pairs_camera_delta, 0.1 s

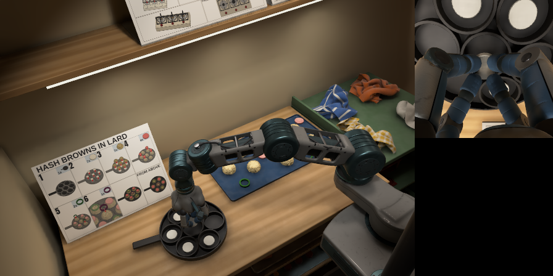R -53 275 1146, 9 75 66, -95 -13 28, 16, tips 0 -18 157, 19 0 158, 0 18 158, -17 0 158. Base. Camera 1024, -9 -75 -66

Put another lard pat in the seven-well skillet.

position x=+0 y=+16 z=+10 grip=-15 thumb thumb_x=+0 thumb_y=+6 thumb_z=-2 index index_x=-9 index_y=+0 index_z=-4 middle middle_x=+0 middle_y=-8 middle_z=-4 ring ring_x=+8 ring_y=+0 ring_z=-4
